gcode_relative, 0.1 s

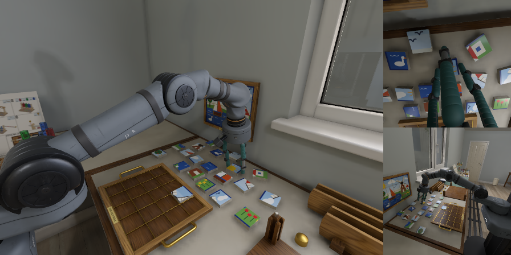R 779 -81 24, 23 2 -97, 52 -85 11, 61. Base. Camera 218 -410 431, 63 68 -37, 73 -68 -1

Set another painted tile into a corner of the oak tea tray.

G91 G1 X-3.9 Y3.4 Z9.0 A-0.2 B-0.3 C1.2 S56.3
